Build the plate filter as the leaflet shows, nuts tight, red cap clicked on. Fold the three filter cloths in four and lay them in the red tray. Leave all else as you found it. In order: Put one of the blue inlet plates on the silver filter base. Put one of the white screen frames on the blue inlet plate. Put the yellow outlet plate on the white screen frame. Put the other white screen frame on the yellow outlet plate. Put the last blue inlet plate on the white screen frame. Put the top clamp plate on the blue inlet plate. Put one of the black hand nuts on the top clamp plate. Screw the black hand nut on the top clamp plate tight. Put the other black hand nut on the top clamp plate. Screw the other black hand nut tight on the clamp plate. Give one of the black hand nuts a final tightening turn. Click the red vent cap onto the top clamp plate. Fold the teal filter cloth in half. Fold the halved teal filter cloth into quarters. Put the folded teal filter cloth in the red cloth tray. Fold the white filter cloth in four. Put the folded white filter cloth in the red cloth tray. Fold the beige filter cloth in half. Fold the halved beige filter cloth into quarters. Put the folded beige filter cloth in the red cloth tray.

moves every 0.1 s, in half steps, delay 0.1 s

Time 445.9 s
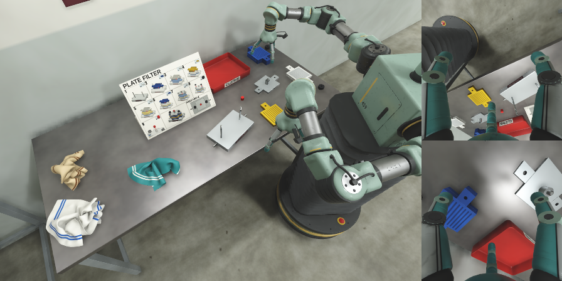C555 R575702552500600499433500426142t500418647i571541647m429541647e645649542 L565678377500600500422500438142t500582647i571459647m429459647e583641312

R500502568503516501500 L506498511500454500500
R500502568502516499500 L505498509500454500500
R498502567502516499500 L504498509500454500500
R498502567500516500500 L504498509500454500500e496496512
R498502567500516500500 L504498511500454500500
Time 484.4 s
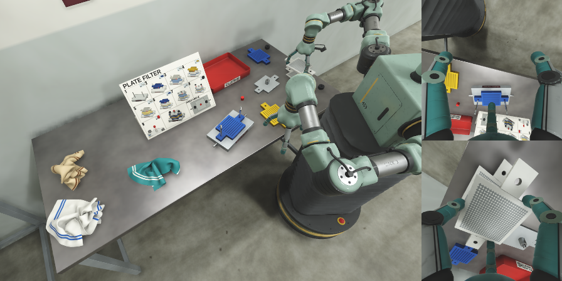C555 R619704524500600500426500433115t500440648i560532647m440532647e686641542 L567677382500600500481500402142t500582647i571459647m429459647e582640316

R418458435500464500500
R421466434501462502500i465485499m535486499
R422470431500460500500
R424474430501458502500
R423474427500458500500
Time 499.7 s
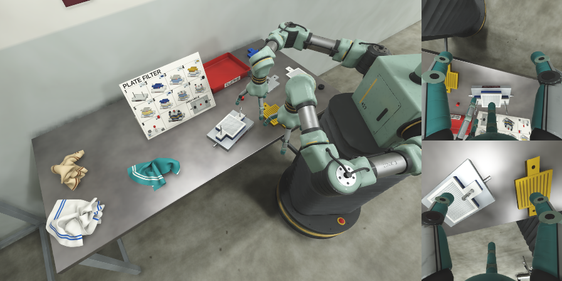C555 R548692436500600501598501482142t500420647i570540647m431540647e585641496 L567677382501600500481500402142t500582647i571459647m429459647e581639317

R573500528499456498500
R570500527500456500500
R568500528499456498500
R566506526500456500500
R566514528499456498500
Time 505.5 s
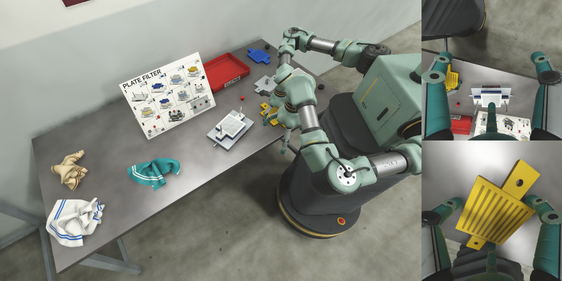C555 R577726449500600500584500555125t500436646i564537646m436537647e600659515 L567677382500600500481500402142t500582647i571459647m429459647e581639317

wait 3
Rt500499500
Rt500501501i491495502m509495502
Rt500510501i479487503m521488503
Rt500499500i496497500m504498500
Rt500495500i499500500m501501500
Rt500505501i486495502m513495502
Rt500516501i473486502m526486502
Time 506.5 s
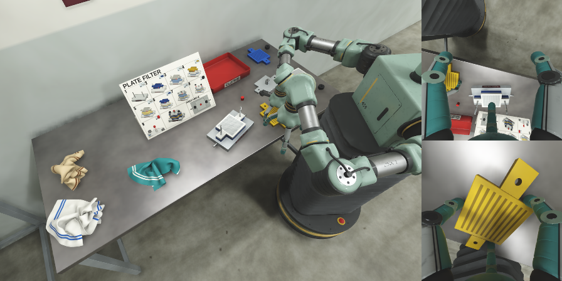C555 R577726449500600500584500554121t500436647i562534647m438534647e600659515 L567677382500600500481500402142t500582647i571459647m429459647e581639317

Rt500522500i466482500m533482500
hold
Ri467484499m533484499
Rt500519499
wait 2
R501482497
R501466497
R501440497
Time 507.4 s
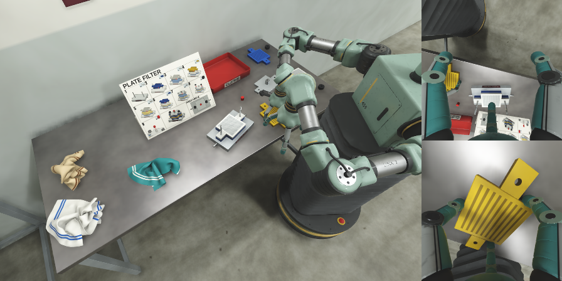C555 R577725449500600500584500554115t500440648i560532647m440532648e600658515 L566677382500600500481500402142t500582647i571459647m429459647e581639317

R502420499500502500500i467485499m533485499
R499400498502506499500
R494388496502512499500
R479380489502520499500
R463380482500526500500
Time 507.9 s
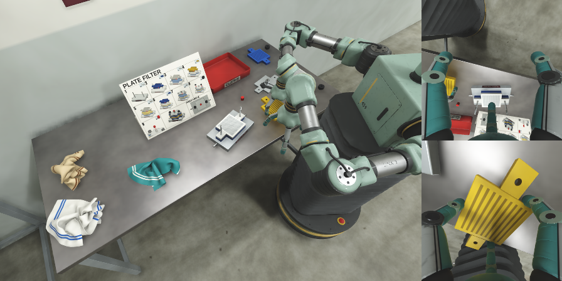C555 R577709449500600500586500551115t500440648i560532647m440532647e598648515 L567677382500600500481500402142t500582647i571459647m429459647e581639317

R448396477500530500500
R443416475500534500500m534486499
R441442473500538500500
R441462473500540500500
R440474471501542502500
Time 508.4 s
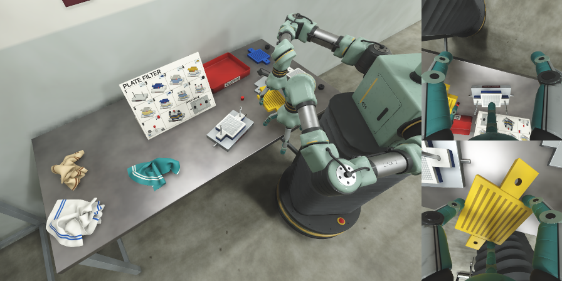C555 R566692445501600500595499532115t500440648i560532647m440533648e593639508 L566677382500600500481500402142t500582647i571459647m429459647e581639317

R438480472501542502500i466486499
R437482468501544502500
R437486468500544500500
R434488467500544500500
R432490468501544502500
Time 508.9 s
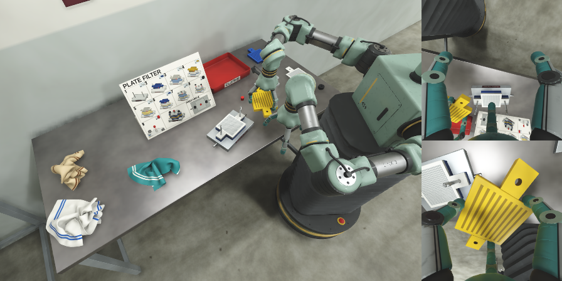C555 R554689439501600500600499503115t500440648i560532647m440533647e587638499 L566677382500600500481500402142t500582647i571459647m429459647e581639317

R432490468501544502500
R433492470501544502500
R433494470501544502500
R434496472501542502500
R434496472501542502500
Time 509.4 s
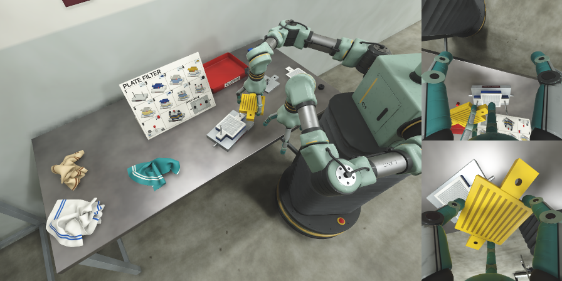C555 R540688434501600500596499473115t500440648i560532647m440533647e582637488 L566677382500600500481500402142t500582647i571459647m429459647e581639317

R434498472500542500500
R432500472500544500500i465487499m534487499
R432502472501544502500
R435504475501540502500
R442508477501532502500
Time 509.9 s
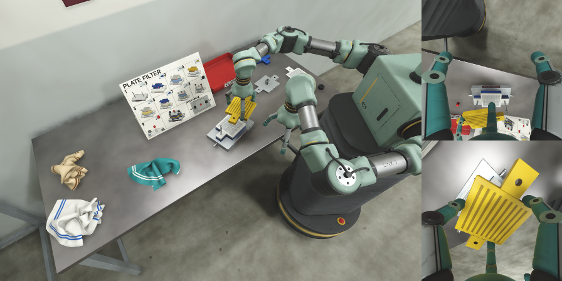C555 R526688428501600500585499447115t500441648i560533647m440533647e577638474 L566677382500600500481500402142t500582647i571459647m429459647e581639317

R454514481501524502500
R466518485501518502500
R480514493
hold
Rm535487499
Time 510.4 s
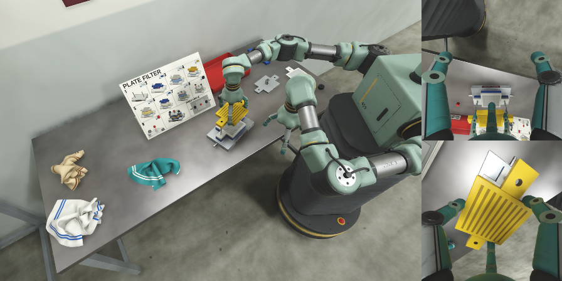C555 R518692425501600501576500435115t500441648i560533647m440533647e575639465 L566677381500600500481500402142t500582647i571459647m429459647e581639317

hold
R504496499
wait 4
Rt500517499i465487499m536488499
hold
R506498500498500501500
R509500501
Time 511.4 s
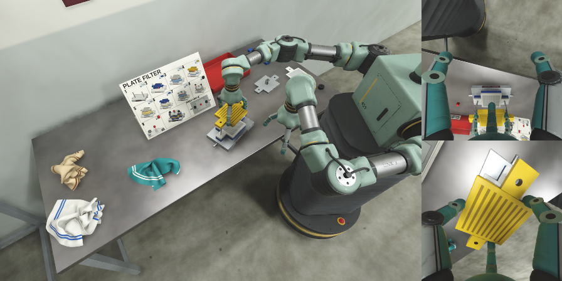C555 R517692425500600501576500435115t500441648i560533647m440533647e575639465 L566677381500600500481500402142t500582647i571459647m429459647e581639317

R509504501496502501500
R507504502
R505504502
R504500500500500500500
hold
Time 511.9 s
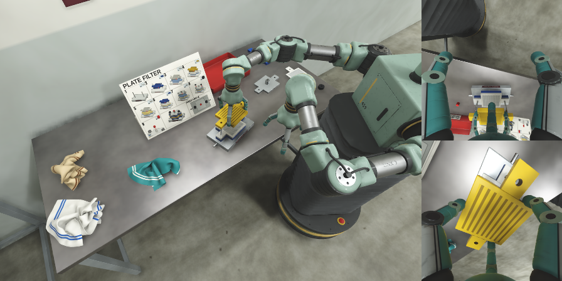C555 R518693425500600499575499434115t500441648i560533647m440533647e575641467 L566677382500600500481500402142t500582647i571459647m429459647e581639317

hold
hold
Ri464488499m536487499
hold
hold
R504496500
R505496502t500516499m535488499
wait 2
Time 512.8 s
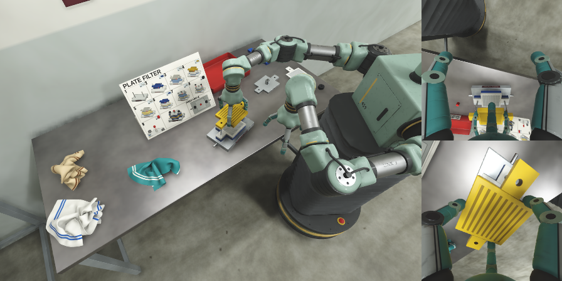C555 R518693425500600499575499434115t500441647i560533647m440534647e575641467 L566677381500600500481500402142t500582647i571459647m429459647e581639317

Rt500515500m537487499
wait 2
R504498499t500517499i468482499m532482499
hold
R501500497
R502502499
R502506499
R504510500
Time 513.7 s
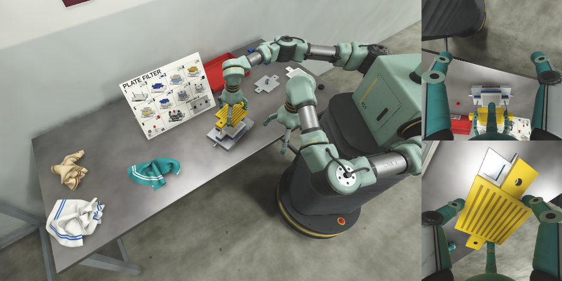C555 R518694425500600499575499434115t500440647i560532647m440532647e575641467 L566677381500600500481500402142t500582647i571459647m429459647e581639317

R504512500
R504512500
R504512500
R504510500
R504512499
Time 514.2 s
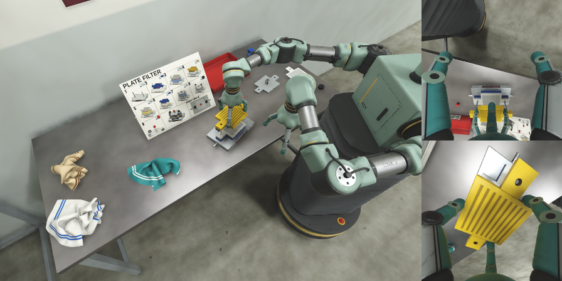C555 R518697425500600499575499434115t500440647i560532647m440532647e575643467 L566677381500600500481500402142t500582647i571459647m429459647e581639317

R502512499
R502512499
R503512501
R504512500
R504512500
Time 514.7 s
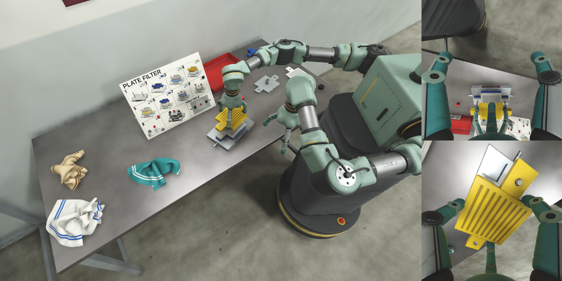C555 R518700425500600499575499434115t500440647i560532647m440532647e575645467 L566677381500600500481500402142t500582647i571459647m429459647e581639317

R504512500
R504512499
R504512499
R504512499
R504512500
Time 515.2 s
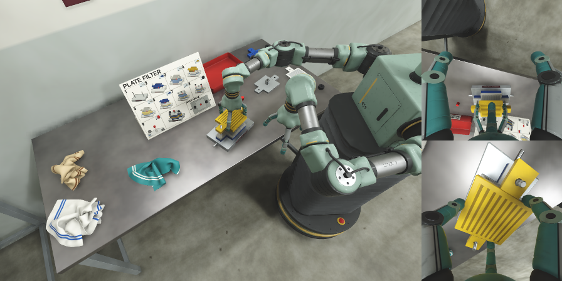C555 R518703425500600499575499434115t500440647i560532647m440532647e575647468 L566677381500600500481500402142t500582647i571459647m429459647e581639317

R504512500
R504512500
R504512500
R504512499
R502512499
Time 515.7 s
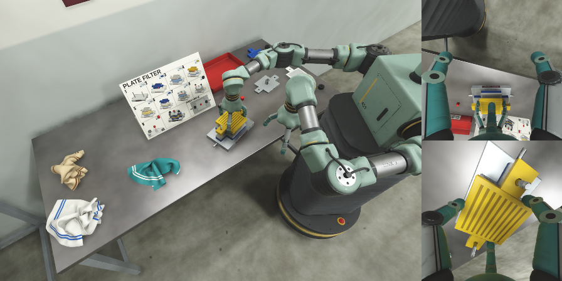C555 R518706425500600499575499434115t500440647i560532647m440532647e575649468 L566677381500600500481500402142t500582647i571459647m429459647e581639317

R502512499
R503512501
R504512500
R504512500
R504512500
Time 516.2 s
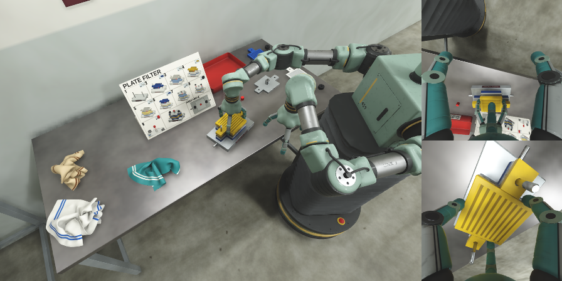C555 R518709425500600499575499434115t500440647i560532647m440532647e575651468 L566677381500600500481500402142t500582647i571459647m429459647e581639317

R504510500
R504510500
R504510500
R502508499
R502506499
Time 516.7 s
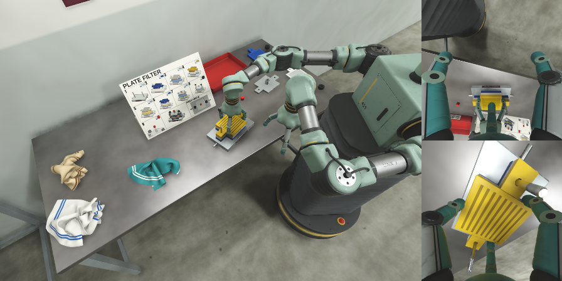C555 R518712425500600499575499434115t500440647i560532647m440532647e575652468 L566677381500600500481500402142t500582647i571459647m429459647e581639317

hold
hold
R503498501
hold
hold
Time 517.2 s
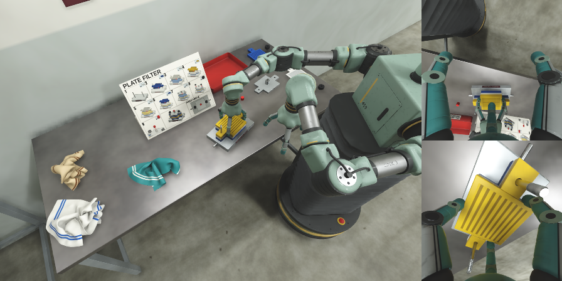C555 R518712425500600500575500434115t500440647i560531647m440532647e575652467 L567677381500600500481500402142t500582647i571459647m429459647e581639317

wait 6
R502498499
Rt500517499i471486500m529486500
Rt500508501i487494502m513494502
Rt500499500i501500500m499500500
Rt500498500i501501500m498501500
Rt500497500i502501500m498501500
Rt500496500i502502500m497502500
R504498500t500487500i508506500m493506500
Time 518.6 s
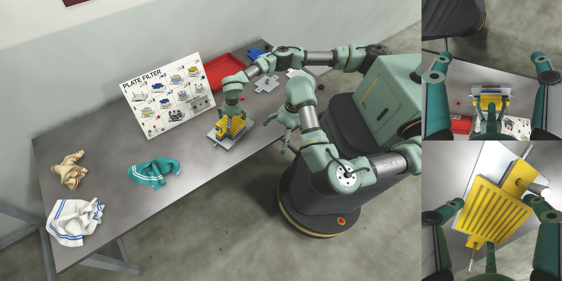C555 R518712425500600499575499434120t500437647i563533647m438533647e575652467 L566677381500600500481500402142t500582647i571459647m429459647e581639317

Rt500487500i508507500
Rt500489500i504505500m497504500
Rt500495499i499501500
hold
Rt500499499
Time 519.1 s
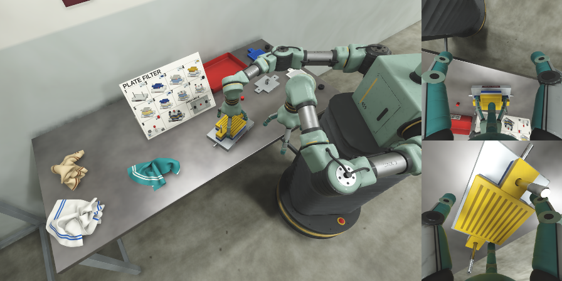C555 R518712425500600499575499434142t500422647i569539647m431539647e575653467 L567677381500600500481500402142t500582647i571459647m429459647e581639317

hold
R503478501
R503452501i500501500
R502428499
R504414499
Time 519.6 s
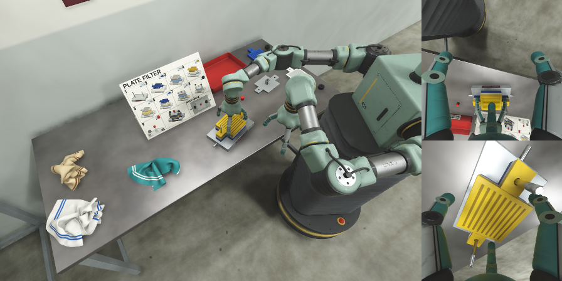C555 R518709425500600499575499434142t500421647i568539647m431539647e575651468 L566677381500600500481500402142t500582647i571459647m429459647e581639317

R504412499
R504410500
R504428500
R504454500
hold
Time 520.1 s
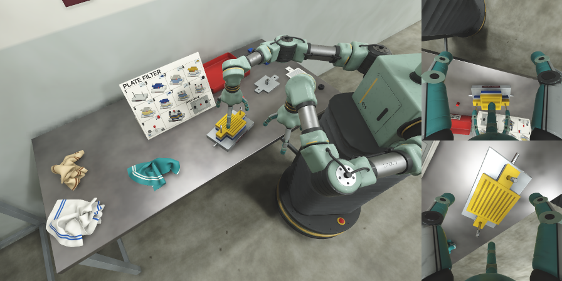C555 R518693425500600499575499434142t500421646i569540647m431539647e575641467 L567677381500600500481500402142t500582647i571459647m429459647e581639317

hold
hold
R512496510500504500500
R526492522500510500500
R541488540501518502500
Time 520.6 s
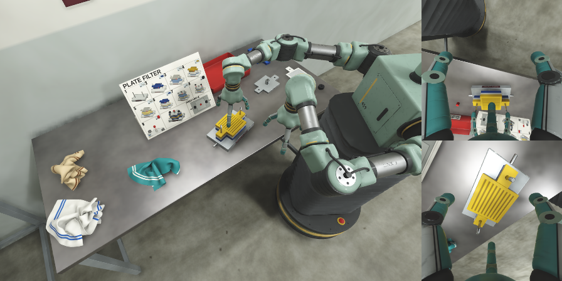C555 R519691426500600499574499433142t500421646i569540647m431539647e576639469 L566677381500600500481500402142t500582647i571459647m429459647e581639317

R555486554500524500500
R569486568500530500500
R578486575502532499500
R582486580502534499500
R584486581502536499500
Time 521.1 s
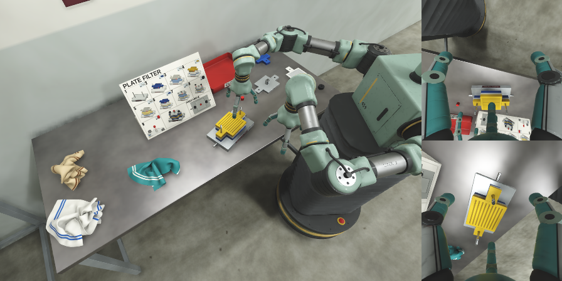C555 R529689437499600500562500422142t500421646i569540647m431539647e580639483 L567677382500600500481500402142t500582647i571459647m429459647e581639317

R584488581499536498500
R584492581499538498500
R584494581499538498500
R586496581501538497500
R586498581502540499500e564520583
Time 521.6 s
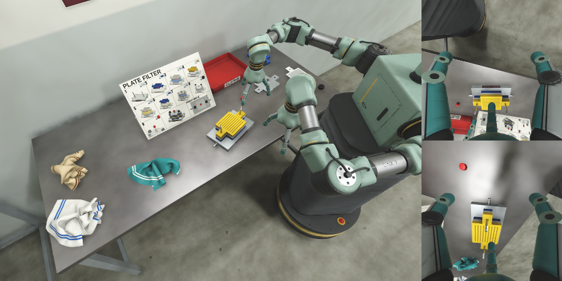C555 R545688453499600500541500409142t500421646i569540647m431539647e590641504 L567677382500600500481500402142t500582647i571459647m429459647e581639317

R586500581502540499500e567526580
R589502582500542500500e575524580
R589504582499542498500e581522578
R590506584499542498500
R589508582499542498500
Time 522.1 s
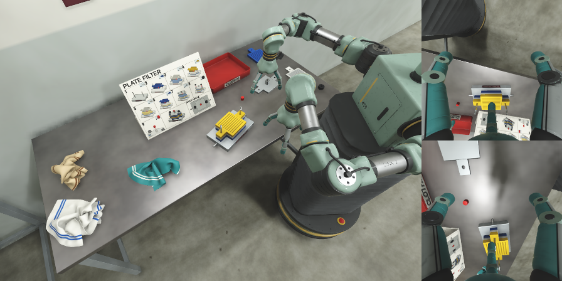C555 R564689471499600500511500401142t500421646i569540647m431539647e608646524 L567678382500600500481500402142t500582647i571459647m429459647e581639317

R591508581501542497500
R591510581502542499500
R591512581502542499500
R591514581500542500500
R590516579500542500500
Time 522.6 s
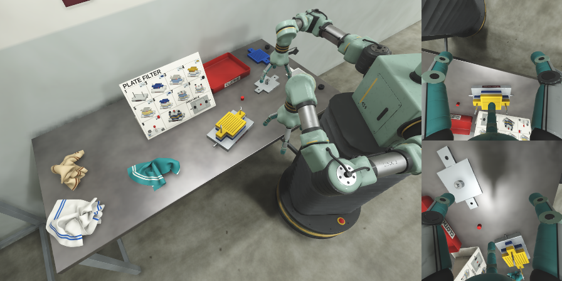C555 R579691486500600501486500401142t500421646i569540647m431539647e624648534 L567677382500600500481500402142t500582647i571459647m429459647e581639317

R590518579499542498500
R587518578500540500500
R587520576500542500500
R586522574500542500500
R585524572502542499500
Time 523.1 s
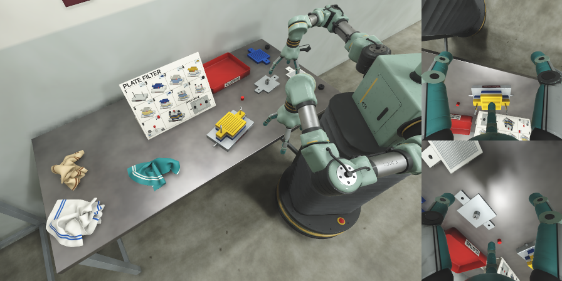C555 R597696503500600500456500410142t500421646i569540647m431539647e654647543 L567677382500600500481500402142t500582647i571459647m429459647e581639316

R585524571501542497500
R582526569500542500500
R579528566500542500500
R578530564500540500500e606488487
R578538564500538500500
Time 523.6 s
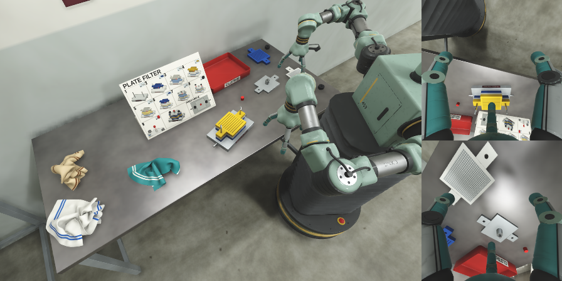C555 R613701517500600500433500426142t500421646i569540647m431539647e678643543 L567677382500600500481500402142t500582647i571459647m429459647e582639316

R578548564500534500500
R574564560500530500500
R569576551500528500500
R550578535502522499500
R529574519
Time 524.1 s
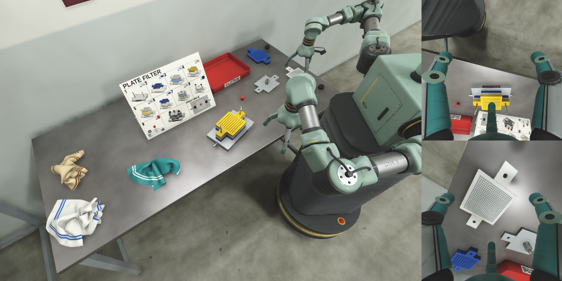C555 R625712527500600500420500441142t500421646i569540647m431539647e693642540 L567677382500600500481500402142t500582647i571459647m429459647e582639316

R511562507e497520503
R504550500500502500500e489520504
R501530497e491514504
hold
hold
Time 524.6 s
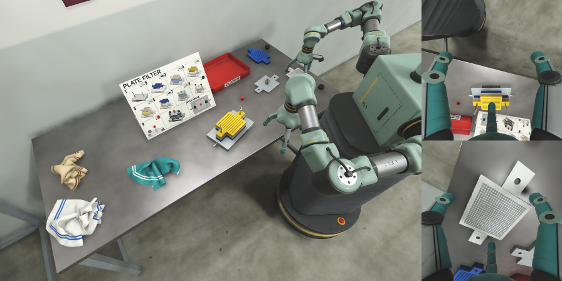C555 R627724529501600500417501444142t500421646i569540647m431539647e694645539 L566678382500600500481500402142t500582647i571459647m429459647e581639316

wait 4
R501498497
hold
hold
R501496497
hold
hold
R501498497
R501502497
R503506497
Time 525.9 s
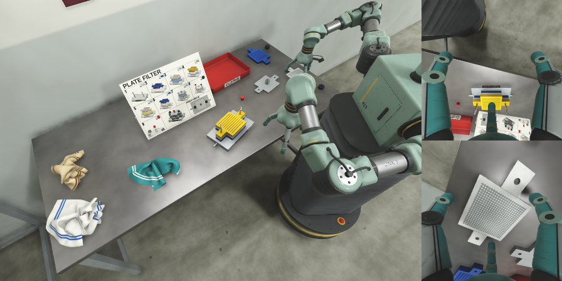C555 R627724529501600500417500444142t500421646i569540647m431539647e694645539 L567677382500600500481500402142t500582647i571459647m429459647e581639316

R503508497501502502500
R504510499
R502510499
hold
R501504497
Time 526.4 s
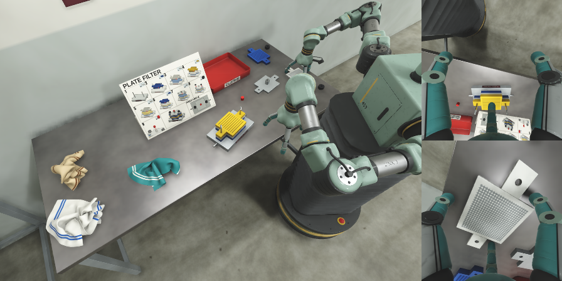C555 R627726529500600500417500445142t500421646i569540647m431539647e694645540 L567677382500600500481500402142t500582647i571459647m429459647e581639316

hold
hold
Rm500501499
hold
Ri500500499
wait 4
Rt500504500i496498500m504498500
Rt500505500i495497500m505497500
Rt500505500i495497500m505497500
Rt500504500i495497500m505497500
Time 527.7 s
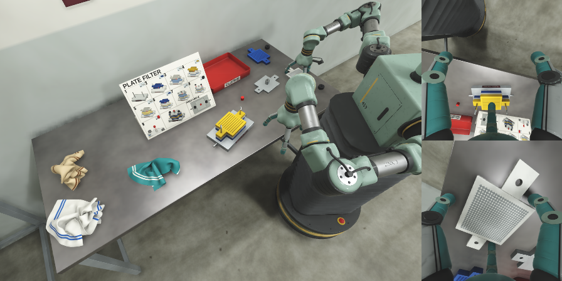C555 R627727529500600500417500445134t500425646i565537646m435538646e694645540 L567677382500600500481500402142t500582647i571459647m429459647e581639316

Ri495497500m505497500
Rt500503500i495497500m505497500
Rt500503500i499499500m501499500
Rt500504500i499500501
Rt500504500
Rt500504500m501500501
hold
Rt500503501
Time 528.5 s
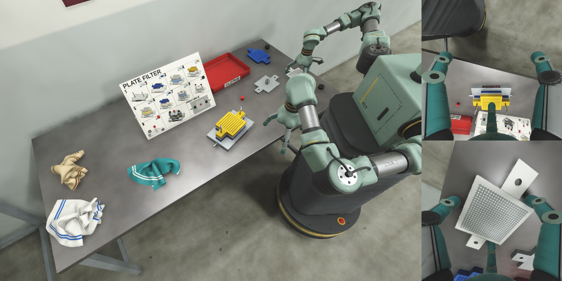C555 R627727529500600500417500445124t500433646i562535646m438535646e694645540 L567677382500600500481500402142t500582647i571459647m429459647e581639316

hold
Rt500502500
Ri499500500
Rt500502500
Rt500504501i489494502m511495502
Rt500514501i477487502m523487502
Rt500523501i465481500m535481500
Rt500521500
hold
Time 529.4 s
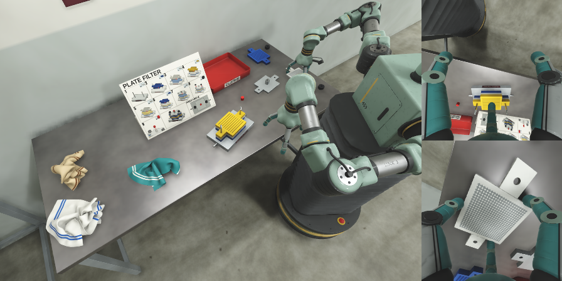C555 R627726529500600500417500445116t500439648i560532647m440532647e693645540 L567677382500600500481500402142t500582647i571459647m429459647e581639317

hold
Rm534485499
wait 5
Ri466485499
hold
R502492499
R502478499
R502456499i465486499m535486499
R503434497
R497416493500494500500
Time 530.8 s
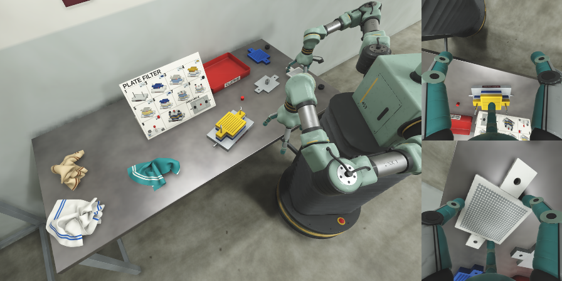C555 R627723529500600500417500445115t500439648i560532647m440532647e695644539 L566677382500600500481500402142t500582647i571459647m429459647e581639316

R486408486500484500500
R467408476500476500500
R445412463500470500500
R428420450500468500500
R418432441500466500500
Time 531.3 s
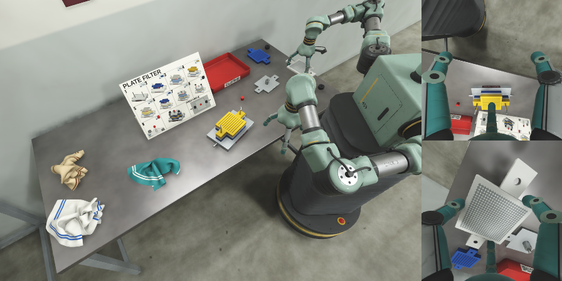C555 R622707525500600500424500435115t500440648i560532647m440532647e689641541 L567677382500600500481500402142t500582647i571459647m429459647e582639316

R416446438500466500500
R418458435501462502500
R421466434501460502500
R423472433501458502500i465486499m536487499
R422474431500458500500
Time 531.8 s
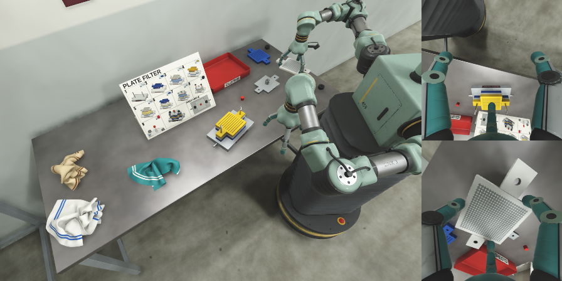C555 R606697514500600500442500418115t500440648i560532647m440532647e667644544 L566677382500600500481500402142t500582647i571459647m429459647e581639316

R421476427500458500500
R420476425500458500500
R419478422500458500500t500518499i464487499e369520477 Le500500504
R418480420500458500500
R419480417500458500500
